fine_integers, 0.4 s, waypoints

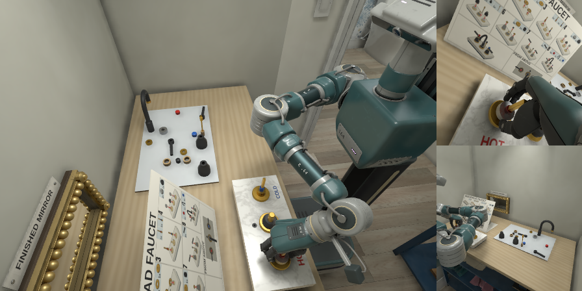R 394 291 84, 2 2 -100, 99 -14 2, 34, tips 13 20 125, 24 69 125, 6 69 125, -10 43 56, -22 42 50. Base. Camera 566 456 717, -7 -67 -74, -99 12 -2
39400,29055,8407,-23688,-20559,-510,3401,1254,1971,12463,2369,6858,12522,640,6887,12456,-1007,4307,5582,-2203,4177,5047,0,0,0

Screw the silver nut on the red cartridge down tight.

39361,29032,8356,-23692,-20566,-420,3886,1259,1816,12368,2372,7162,12522,640,7194,12459,-1019,4329,5572,-2165,4179,5038,3,11,2
